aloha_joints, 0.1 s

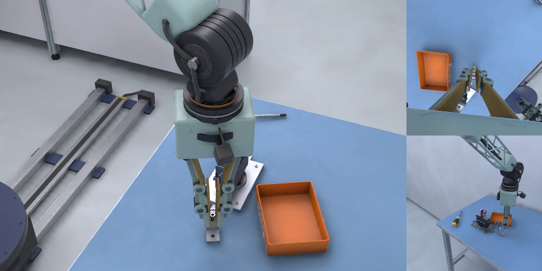R joints 10 56 72 0 53 -126, 979 -162 83, 0 0 -100, -89 -45 0, 9. Torso joints 166. Camera 1259 -827 881, -31 69 -65, 92 40 -1
[0.169, 0.975, 1.250, -0.002, 0.918, -2.203, 0.05, 0.166]

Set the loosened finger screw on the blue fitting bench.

[0.169, 0.994, 1.257, -0.002, 0.890, -2.203, 0.00, 0.166]
